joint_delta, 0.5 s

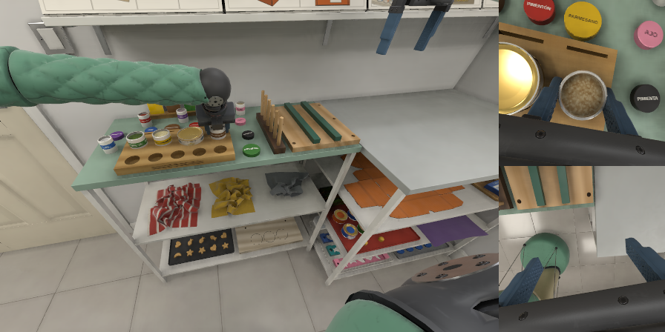R joints 16 119 5 115 124 -96 25, 505 -542 309, 0 0 -100, 0 -100 0, 110. L joints 105 20 -100 112 70 -78 88, 718 -123 50, 50 -7 -86, -14 -99 -1, 53. Torso joints 482. Base. Camera 138 -33 399, 70 -25 -67, -34 -94 0

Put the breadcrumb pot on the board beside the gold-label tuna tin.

L497500499499498501500512 B500500500
